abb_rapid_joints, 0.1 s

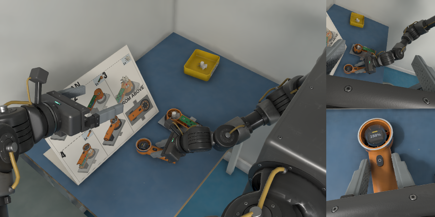R joints 17 16 -70 89 26 -52 -146, 494 -49 19, 68 18 -71, 25 -97 0, 36. L joints 64 49 -42 107 -65 33 -107, 494 155 480, -7 -92 -38, -99 0 17, 110. Torso joints 898. Camera 94 457 1030, 38 -51 -77, -80 -60 0
T_ROB_R: MoveAbsJ [16.9,16.1,-69.7,89.2,26.4,-51.5,-145.5], vmax, fine, tool0;
T_ROB_R: g_MoveTo 36.2;
T_ROB_L: MoveAbsJ [64.1,49.0,-42.0,107.0,-65.1,33.1,-106.7], vmax, fine, tool0;
T_ROB_L: g_MoveTo 110.0;
Set_torso [897.5];

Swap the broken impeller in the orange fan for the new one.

T_ROB_R: MoveAbsJ [17.4,16.9,-69.5,94.1,27.8,-55.7,-147.7], vmax, fine, tool0;
T_ROB_R: g_MoveTo 0.0;
T_ROB_L: MoveAbsJ [64.2,49.0,-41.9,107.1,-65.1,33.1,-106.6], vmax, fine, tool0;
